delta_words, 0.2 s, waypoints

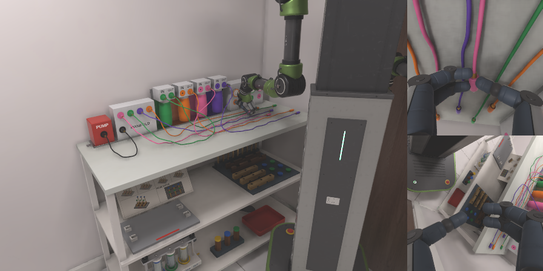R 674 441 1224, -64 77 6, -76 -64 12, 22, tips 0 -20 129, 12 19 131, -12 19 130. L 246 574 1615, 24 96 14, -60 3 80, 4, tips 0 9 126, 12 -11 130, -12 -13 132. Base. Camera 591, -1 40 92, 100 4 0

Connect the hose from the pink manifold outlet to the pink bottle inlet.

R right 0 close 1t500500500i500500500m500501500 L right 1 up 12 close 4t500487492i500512492m500514491 B500500500
